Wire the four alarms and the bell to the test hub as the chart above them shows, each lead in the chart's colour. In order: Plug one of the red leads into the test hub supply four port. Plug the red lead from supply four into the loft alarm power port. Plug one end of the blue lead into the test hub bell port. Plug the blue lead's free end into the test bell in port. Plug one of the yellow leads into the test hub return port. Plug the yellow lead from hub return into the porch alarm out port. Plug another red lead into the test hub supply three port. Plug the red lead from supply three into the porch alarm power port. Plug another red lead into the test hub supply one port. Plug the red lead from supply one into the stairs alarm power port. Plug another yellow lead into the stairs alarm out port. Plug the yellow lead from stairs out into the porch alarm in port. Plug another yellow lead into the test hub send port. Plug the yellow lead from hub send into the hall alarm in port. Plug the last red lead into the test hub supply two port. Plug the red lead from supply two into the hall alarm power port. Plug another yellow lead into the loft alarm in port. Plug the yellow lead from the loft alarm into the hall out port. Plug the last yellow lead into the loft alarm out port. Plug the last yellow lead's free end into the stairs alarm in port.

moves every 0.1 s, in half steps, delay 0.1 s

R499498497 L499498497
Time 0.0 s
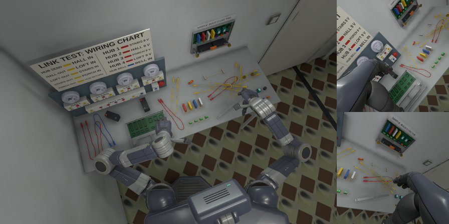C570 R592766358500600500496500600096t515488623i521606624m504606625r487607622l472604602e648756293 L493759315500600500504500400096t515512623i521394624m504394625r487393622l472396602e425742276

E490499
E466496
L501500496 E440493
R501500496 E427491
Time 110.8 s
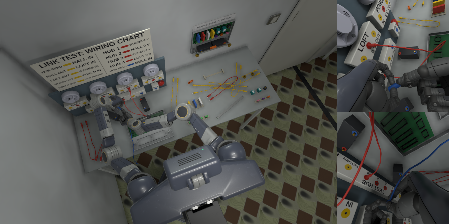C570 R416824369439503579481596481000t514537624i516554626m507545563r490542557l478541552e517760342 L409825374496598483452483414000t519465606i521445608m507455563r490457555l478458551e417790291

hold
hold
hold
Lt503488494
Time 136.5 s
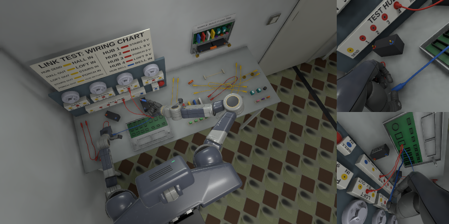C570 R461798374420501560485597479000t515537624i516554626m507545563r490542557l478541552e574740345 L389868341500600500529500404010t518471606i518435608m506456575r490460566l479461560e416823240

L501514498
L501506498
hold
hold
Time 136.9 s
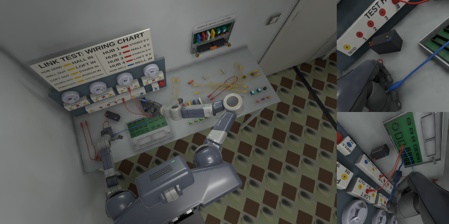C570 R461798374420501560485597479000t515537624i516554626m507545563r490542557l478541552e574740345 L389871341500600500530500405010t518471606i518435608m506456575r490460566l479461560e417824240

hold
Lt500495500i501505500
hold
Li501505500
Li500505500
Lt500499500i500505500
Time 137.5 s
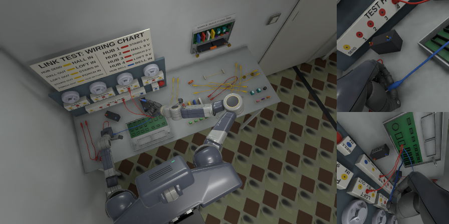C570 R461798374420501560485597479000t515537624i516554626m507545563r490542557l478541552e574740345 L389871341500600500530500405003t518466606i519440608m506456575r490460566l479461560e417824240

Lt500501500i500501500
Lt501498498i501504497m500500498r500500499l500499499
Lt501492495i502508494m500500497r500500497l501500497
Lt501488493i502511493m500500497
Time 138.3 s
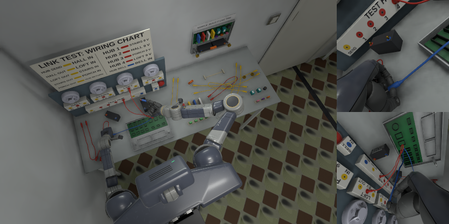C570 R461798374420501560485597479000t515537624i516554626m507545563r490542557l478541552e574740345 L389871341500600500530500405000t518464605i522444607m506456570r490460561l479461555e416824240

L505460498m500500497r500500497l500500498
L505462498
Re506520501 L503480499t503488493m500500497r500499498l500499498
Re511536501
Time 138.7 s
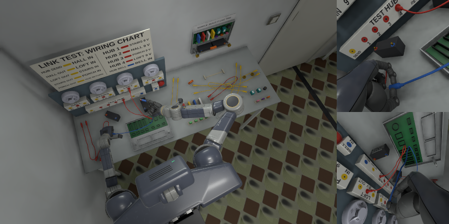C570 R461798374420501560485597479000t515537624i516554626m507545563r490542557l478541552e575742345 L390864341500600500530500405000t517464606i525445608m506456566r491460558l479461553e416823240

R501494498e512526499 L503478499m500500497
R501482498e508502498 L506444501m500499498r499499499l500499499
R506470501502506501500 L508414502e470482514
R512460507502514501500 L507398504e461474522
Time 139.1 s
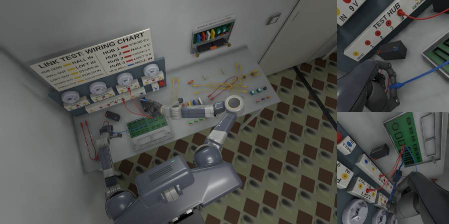C570 R461795374421501561485597479000t515537624i516554626m507545563r490542557l478541552e577745345 L391856341500600500530500405000t517464606i525445608m506455563r490459557l479459552e413821242

R515466510500520500500 L504392505t504488493i497512492r500499499l500499499e457470529
R516480513500522500500 L504390505
R511490508501518503500 L502390505
R505496503 L502390505i502511493r500498499
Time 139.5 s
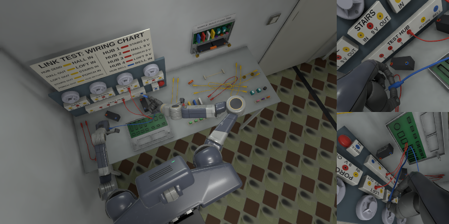C570 R465789378430500571482597482000t515537624i516554626m507545563r490542557l478541552e577746345 L391832342500600501530501405000t520464606i519444608m506455563r490458556l478458551e404814249

L506392510498504499500
L510396519496512500500
L514408537491526500500e458420566
L523422560487542500500e467406580
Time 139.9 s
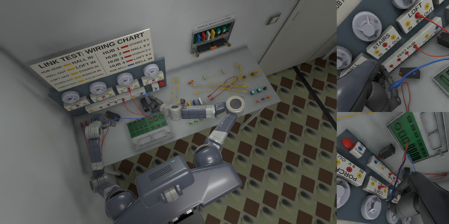C570 R465789378432499573480596482000t515537624i516554626m507545563r490542557l478541552e577746345 L393812345500600499526499403000t520464606i519444608m506455563r490457555l478458550e397805257

L529434577485554499500
L532440580484558500500
L530448568488550501500
L523464546492536498500
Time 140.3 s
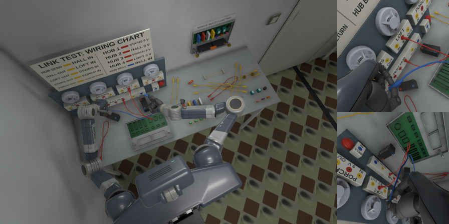C570 R465789378432500573480596482000t515537624i516554626m507545563r490542557l478541552e577746345 L399795363497599486484486402000t520464606i519444608m506455563r490457555l478458550e395778281

L511480522496520500500t500488494
L503492504
L499498497
hold
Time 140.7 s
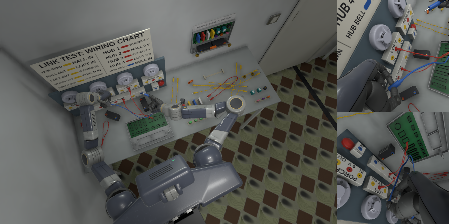C570 R465789378432499573480596482000t515537624i516554626m507545563r490542557l478541552e577746344 L402791367495598483471483406000t520464606i519444608m506455563r490457555l478458550e397773285

hold
hold
hold
L499502497
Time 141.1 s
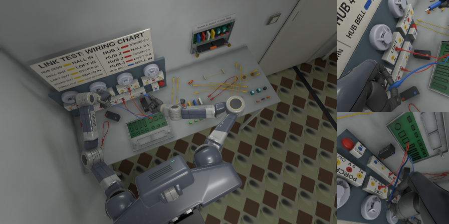C570 R465789378432500573480596482000t515537624i516554626m507545563r490542557l478541552e577746344 L401791368495599484471483406000t520464606i519444608m506455563r490457555l478458550e397773285

hold
hold
hold
hold
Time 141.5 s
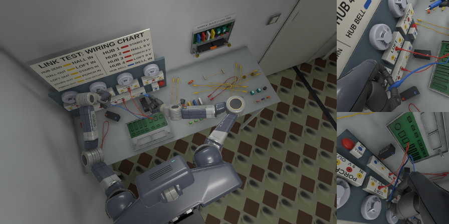C570 R465789378432500573480596482000t515537624i516554626m507545563r490542557l478541552e577746344 L401792368495599484472483406000t520464606i519444608m506455563r490457555l478458550e397773285

R497506496495504504500 L500512496
R494516499487508511500 L500530496
R488530501476514524500 L501556498
R483542502469520533500 L503580499
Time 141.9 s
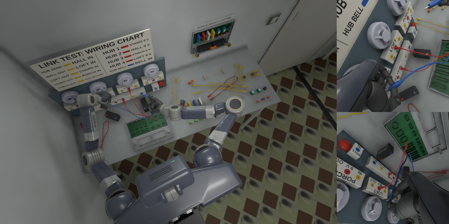C570 R464792378435500576474594477000t515537624i516554626m507545563r490542557l478541552e577755345 L401796368495599484472483406000t520464606i519444608m506455563r490457555l478458550e397778283

R480550503464524538500 L501594498
R478552502462524541500 L501598498e508544481
R478552502462524541500 L502594496t499489494
R480552503461524540500 L500586496
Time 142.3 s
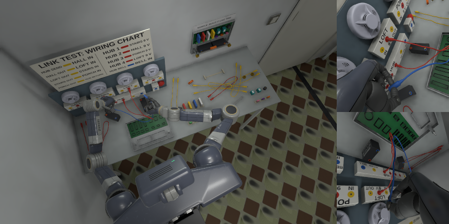C570 R460804380449506586443572460000t515537624i516554626m507545563r490542557l478541552e575782341 L401817368495598483471483406000t520464606i519444608m506455563r490457555l478458550e399788279

R479550505461524540500 L500564496
R481550506462526541500 L502538496500502500500
R481552506462526541500 L501516498
R481552506462524541500 L501504498
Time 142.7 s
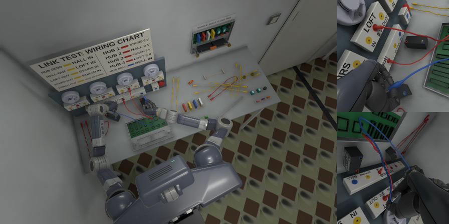C570 R456814382461517590420542457000t515537624i516554626m507545563r490542557l478541552e571800332 L401829368495598483471482406000t518464606i519444608m506455563r490457555l478458550e401792278

R480550508467520537500
R483552511472518531500
R486554518481512519500
R488556523491506509500
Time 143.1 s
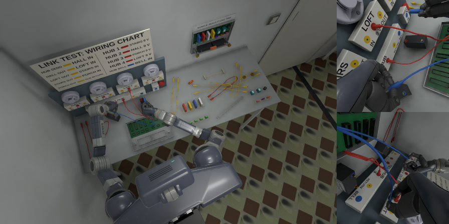C570 R452828385469533589406504466000t514537624i516554626m507545563r490542557l478541552e562816318 L401830368495598483471483406000t518464606i519444608m506455563r490457555l478458550e401793278

R489558528498502504500
R489558528
R489554528
R491550525
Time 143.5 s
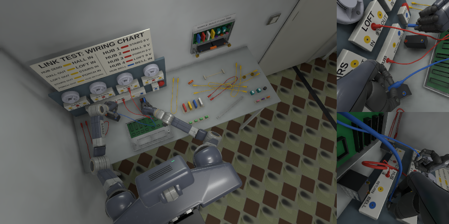C570 R449842391470534589405501468000t514537624i516554626m507545563r490542557l478541552e557816320 L401830368495598483471483406000t518464606i519444608m506455563r490457555l478458550e401793278

R495536518
R497522510
R498508504
hold
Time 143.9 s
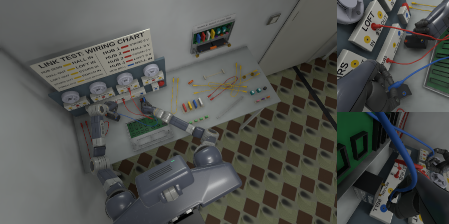C570 R448849395470534589405501468000t514537624i516554626m507545563r490542557l478541552e555815323 L401830368495598483471483406000t518464606i519444608m506455563r490457555l478458550e401793278

hold
hold
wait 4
R499498502498496499500 Li502512492
R496498507496492500500
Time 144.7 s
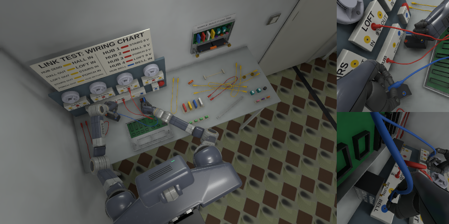C570 R448849395469534589406501467000t514537624i516554626m507545563r490542557l478541552e555814325 L401830368495598483471483406000t518464606i519444608m506455563r490457555l478458550e401793278

R493500512494490499500
R495498518493488496500
R499496520495490497500
R500496516 L502498496
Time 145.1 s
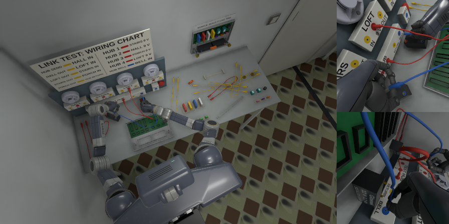C570 R447849399463538585408501460000t514537624i516554626m507545563r490542557l478541552e556800338 L401830368495598483471483406000t517464606i523444608m506455563r490457555l478458550e401793278

R497498510498498499500
R496498507
R497498505
R498498504 L501498498
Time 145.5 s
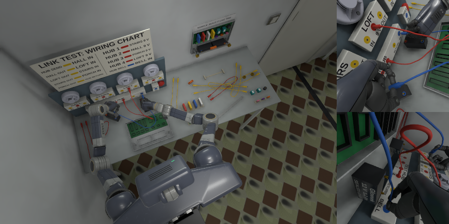C570 R446849401462540584409501458000t515537624i516554626m507545563r490542557l478541552e554796341 L402830368495598483471483406000t517464606i523444608m506455563r490457555l478458550e401793278

hold
Lt503489495
hold
hold
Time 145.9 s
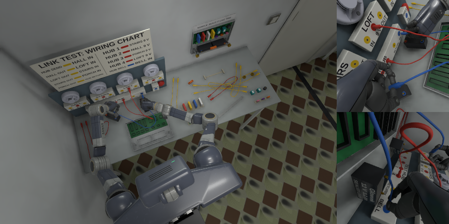C570 R446849402462540583409501458000t515537624i516554626m507545563r490542557l478541552e554796342 L402830368495598483471483406000t518464606i523445608m506455563r490457555l478458550e401793278

hold
R499498506
R499498511
R498498512
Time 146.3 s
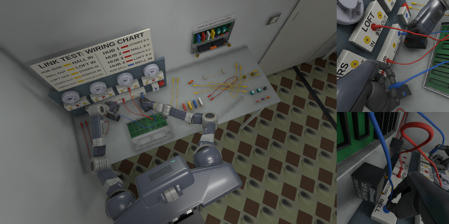C570 R445849402462540584409501458000t515537624i516554626m507545563r490542557l478541552e553796342 L402830368495598483471483406000t518464606i523445608m506455563r490457555l478458550e401793278

R496496516
R495498518 Lt503489494i498512491
R498498521
R497496523
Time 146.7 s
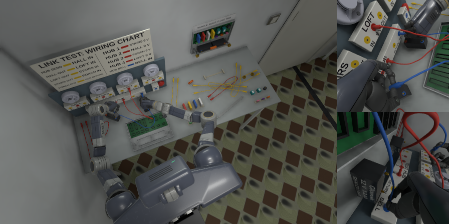C570 R444849404462540583409501458000t516537624i517554626m507545563r490542557l478541552e551793344 L402830367495598483471483406000t518464606i522444608m506455563r490457555l478458550e401793278

R498498526
hold
Rt499508498
hold
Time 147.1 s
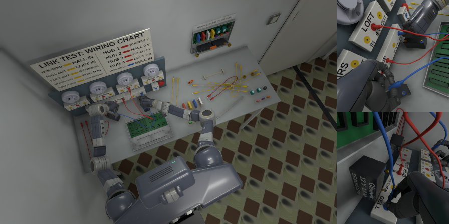C570 R444849405462540583409501458000t517537624i517554626m507545563r490542557l478541552e550792345 L402830367495598483471483406000t519465606i521444607m506455563r490457555l478458550e401792278

hold
R501500507
R503500499
R502502496
R503500495
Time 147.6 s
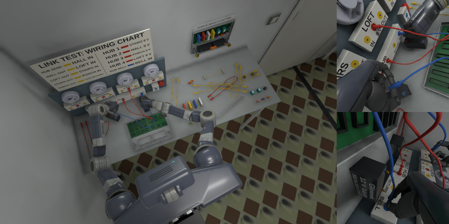C570 R444849405462540583409501458000t515537624i516554626m507545563r490542557l478541552e551794344 L401830368495598483471483406000t519465606i521444607m506455563r490457555l478458550e401792278

hold
hold
hold
hold
Rt500509497
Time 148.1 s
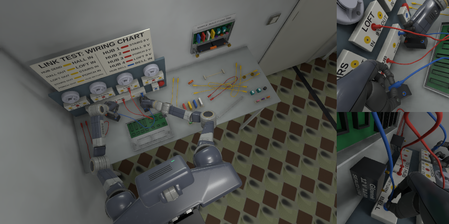C570 R444849405462540584409501458000t515537624i516554626m507545563r490542557l478541552e551794343 L401830368495598483471483406000t519465606i521444607m506455563r490457555l478458550e401793278

Rt500504499i500496498m500499503r500500502l501500501
Rt500495499i499506499m500498507r500497503l501498503
Rt500489500i499515500m500499507r500499505l500499504
Rt500488500i499514499m500500504r500499504
Ri499510500m500500502r500500503l500500502
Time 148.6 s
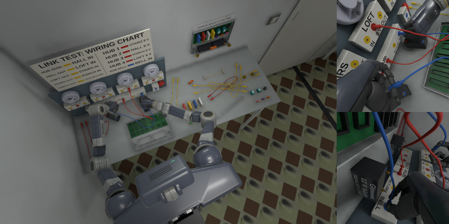C570 R445849405462540584409501458004t515533624i516559625m507543569r490540560l479540554e551794343 L402830368495598483471483406000t519465606i521444607m506455563r490457555l478458550e401793278

R502498496t500497500i500503500m500500502r500500502l500500502
Rr500500502
Rm500500502r500500502l500500502
R504496488m500500502r500500502
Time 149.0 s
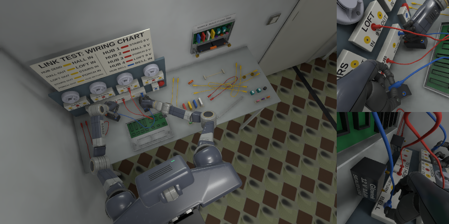C570 R445849405462540584409501458017t515525624i515569626m507544572r490541563l478540557e552794343 L402830368495598483471483406000t519465606i521444607m506455563r490457555l478458550e401793278

R507494479r500500502
R512484468l501500501
R516472457
R518454453
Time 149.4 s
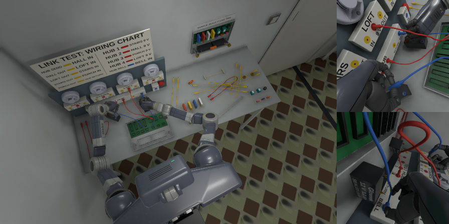C570 R446847401462540584409501458016t515525624i515569626m507543574r490540566l478540558e555797341 L401830368495598483471483406000t519465606i521444607m506455563r490457555l478458550e401793278

R517436455l500499501
R515426456503498499500e535508480
R510424456506496497500e527502487
R501428460516488491500e519476510
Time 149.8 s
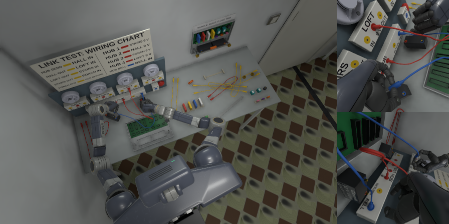C570 R450833390461539584410502457016t515525624i515569626m507543574r490540566l479539560e567800334 L402830368495598483471483406000t519465606i521444607m506455563r490457555l478458550e401793278

R490432463528480486500
R480436465538472480500
R472440467545466474500 Lt503488494i500512492
R471442469548464473500
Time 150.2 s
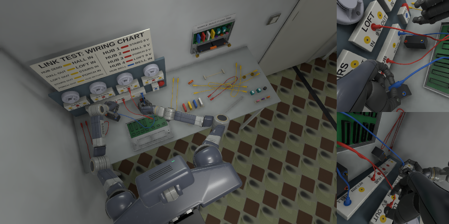C570 R447817382451524584420525446016t515525624i515569626m507543574r490540566l479539560e568786343 L402830368495598483471482406000t520465606i521444607m506455563r490457555l478458550e401793278

R471444469545464474500
R472456467545464474500
R472474467548464473500
R471496469548464473500
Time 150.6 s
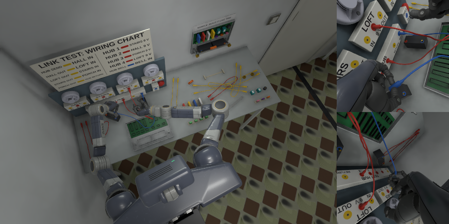C570 R440806375432507573444560443016t515525624i515569626m507543574r490540566l479539560e561761352 L402830368495598483471483406000t521465606i521444607m506455563r490457555l478458550e401793278

R472512472548464473500 L497498496
R472518472548464473500 L487490491
R473518470545464474500 L474478481501502498500
R471516462539470478500 L452464467499504497500
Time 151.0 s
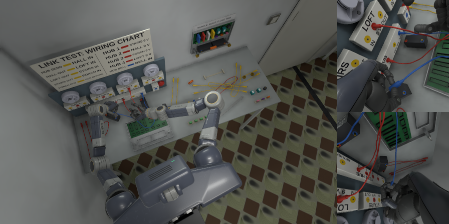C570 R433809368415499552474587459016t515525624i515569626m507543574r490540566l479539560e548748355 L399829367495598483470483406000t521465606i521444607m506455563r490457555l478458550e400792277

R466514448533476481500 L431452454497506496500
R463514428520484488500 L420444451498508495500
R465512413510492494500 L420444451498508495500
R466508411 L437454457498508495500e470462488
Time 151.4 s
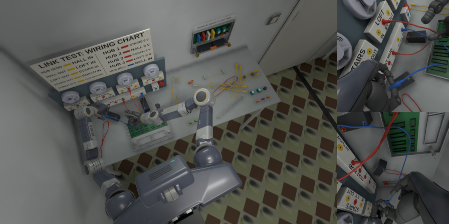C570 R424812355407500538490596475016t515525624i515569626m507543574r490540566l479539560e536747355 L384818358498598483465483408000t521465606i521444607m506455563r490457555l478458550e392787273

R471504419 L463470471497508496500
R480502440 L508500498497510496500
R488500462 L552528521498510495500
R496498482 L577544534498508495500
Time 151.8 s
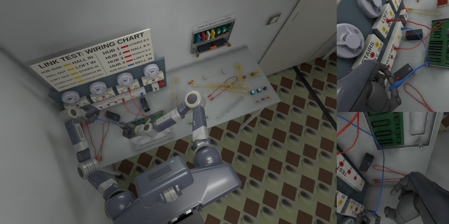C570 R419813340407500537491597476016t515525624i515569626m507543574r490540566l479539560e529751355 L378814353500598482459483410000t521465606i521444607m506455563r490457555l478458550e390784272

L580548536497508496500
L563536527499508497500
L542522515
L520510506
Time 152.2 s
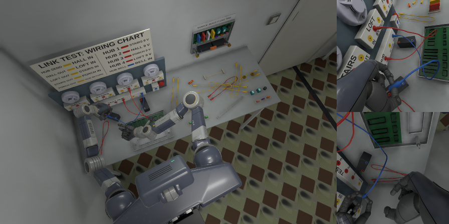C570 R418813338407500537491597476016t515525624i515569626m507543574r490540566l479539560e527752354 L394824361502598480453483414000t521465606i521444607m506455563r490457555l478458550e398788278

hold
hold
R503500499
R502500501
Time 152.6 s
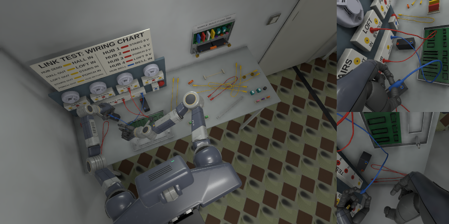C570 R418813338407500537491597476016t515525624i515569626m507543574r490540566l479539560e527752354 L396825362502598480453484413000t521465606i521444607m506455563r490457555l478458550e398788278

R494504506498502499500 L504498497
R484510514499504497500
R468518526498504495500 Lt501488494
R458524537498506492500
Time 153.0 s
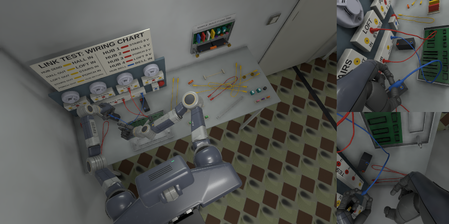C570 R416814340408501539491597476016t515525624i515569626m507543574r490540566l479539560e525752354 L396825362502598480453484413000t521465606i521444607m506455563r490457555l478458550e398789278

R460522542498506492500
R468520544497504494500
R483516545
R494512542498502499500
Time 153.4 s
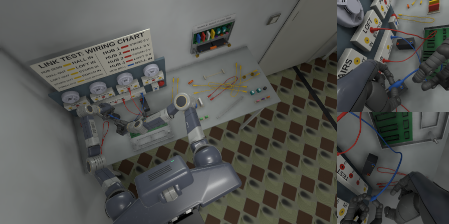C570 R407820349410507542496596474016t515525624i515569626m507543574r490540566l479539560e515748351 L396825362502598480453484413000t520465606i521444607m506455563r490457555l478458550e398789278

R495508531
R490504522
R489502512
R491500504
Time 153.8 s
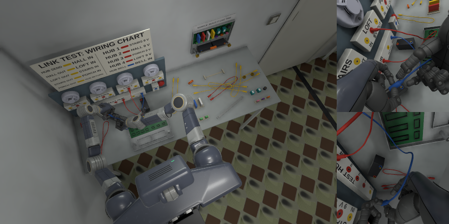C570 R404822358410508543496596473016t515525624i515569626m507543574r490540566l479539560e511746349 L396825362502598480453484413000t520465606i521444607m506455563r490457555l478458550e398789278

hold
hold
hold
hold
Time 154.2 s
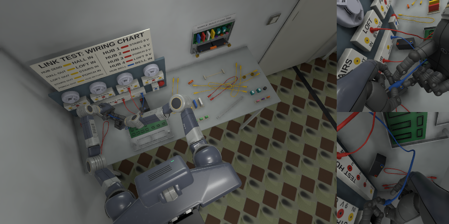C570 R403822358410508543496596473016t515525624i515569626m507543574r490540566l479539560e510746349 L396825362502598480453484413000t520465606i521444607m506455563r490457555l478458550e398789278

hold
R504500497
R505500498
hold
hold
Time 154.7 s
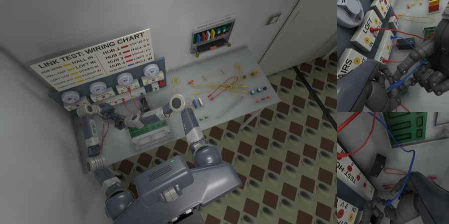C570 R403822358410508543496596473016t515525624i515569626m507543574r490540566l479539560e511746349 L396825362502598480453484413000t520465606i521444607m506455563r490457555l478458550e398789278

hold
R499498497t500504500i500494500
R498498495
Rt500504500i500494500
R502498496t500504500i500494500
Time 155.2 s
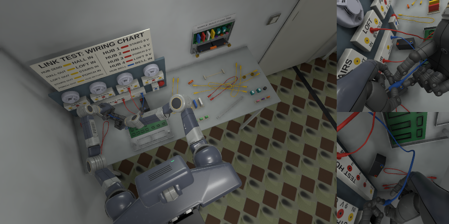C570 R403822358410508543496596473011t515528624i515564626m507543574r490540566l479539560e510746349 L396825362502598480453484413000t520465606i521444607m506455563r490457555l478458550e398789278

Rt500504500i501494500
Ri501493500
Rt500504500i501493500
Rt500504500i501493499
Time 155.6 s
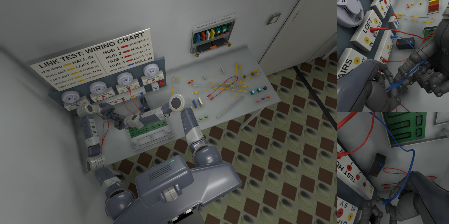C570 R403822358410508543496596473004t515532624i516558626m507544574r490540566l479539560e510746349 L396825362502598480453484413000t520465606i521444607m506455563r490457555l478458550e398789278

Rt500504500i500498499
R503498499t500504500
Rt500502499i501495498
Rt500505498i501489497m500500498r500500498l500501498
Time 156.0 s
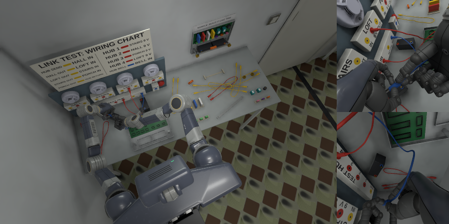C570 R403822358410508543496596473000t515536625i516556626m507544574r490540566l479539560e510746349 L396825362502598480453484413000t520465606i521444607m506455563r490457555l478458550e398789278

Rt501505498i502488497m500500497r500500497l501500497 Lt500491496i500510494
Rt501507498m500500497l501501497 Lt500497499i500503498
Rm500500497r500500497l501501497 Lt500501500i500499500
Rm500500497r500500497 Lt501502500i502498500
